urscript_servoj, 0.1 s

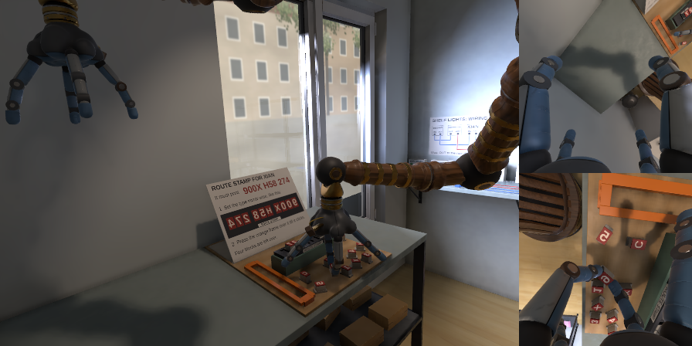R joints 66 49 -107 121 47 -98 97, 503 -196 56, 0 0 -100, 77 -64 0, 23, tips 0 -22 179, 143 0 160, 0 21 179, -143 0 160. L joints -31 107 84 79 -106 -98 40, 763 340 534, 0 0 -100, 0 -100 0, 195, tips 0 110 179, 110 0 179, 0 -110 179, -110 0 179. Torso joints 452. Base. Camera 43 412 483, 78 -60 -18, -62 -78 -8
servoj([1.1516, 0.8555, -1.8596, 2.1040, 0.8161, -1.7170, 1.6902]) # right
rq_move(224) # right
set_thumb([0.000, -0.022, 0.179]) # right
set_index([0.143, 0.000, 0.160]) # right
set_middle([0.000, 0.021, 0.179]) # right
set_ring([-0.143, 0.000, 0.160]) # right
servoj([-0.5469, 1.8761, 1.4742, 1.3848, -1.8545, -1.7156, 0.6971]) # left
rq_move(0) # left
set_thumb([0.000, 0.110, 0.179]) # left
set_index([0.110, 0.000, 0.179]) # left
set_middle([0.000, -0.110, 0.179]) # left
set_ring([-0.110, 0.000, 0.179]) # left
set_torso([0.452])
set_base([0.000, 0.000, 0.0000])

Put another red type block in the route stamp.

servoj([1.1410, 0.9297, -1.7956, 2.0698, 0.9043, -1.6976, 1.5075]) # right
rq_move(229) # right
set_thumb([0.000, -0.020, 0.178]) # right
set_index([0.140, 0.000, 0.162]) # right
set_middle([0.000, 0.020, 0.178]) # right
set_ring([-0.142, 0.000, 0.160]) # right
set_base([0.000, 0.000, -0.0003])
